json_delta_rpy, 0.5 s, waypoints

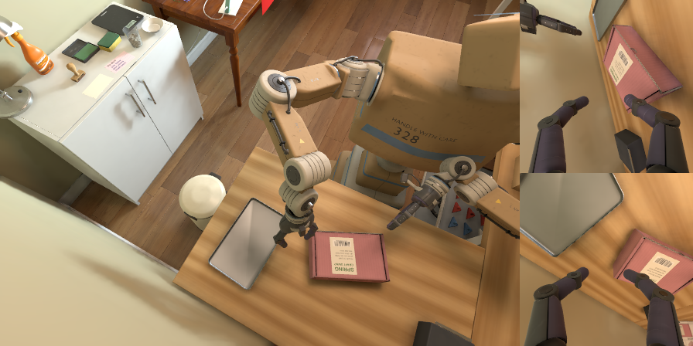R 486 -281 928, 19 15 -97, -62 79 0, 52, tips 0 -35 146, 0 34 147. L 354 -29 939, 77 -46 -43, -36 25 -90, 53, tips 0 35 146, 0 -35 146. Base. Camera 674 -319 1723, -40 -15 -90, -34 94 -1

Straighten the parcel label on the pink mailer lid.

{"done": true}
